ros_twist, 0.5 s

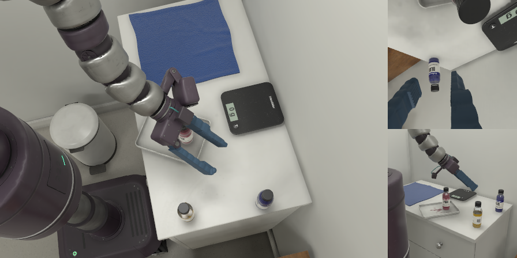R 571 -50 154, 60 -40 -69, 55 84 0, 62. Camera 500 -338 1041, 2 37 -93, 97 -22 -7

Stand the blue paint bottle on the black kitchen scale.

twist: {linear: {x: 0.093, y: -0.173, z: -0.023}, angular: {x: 0.00, y: 0.01, z: 0.06}}
gripper: {position: 0.062}
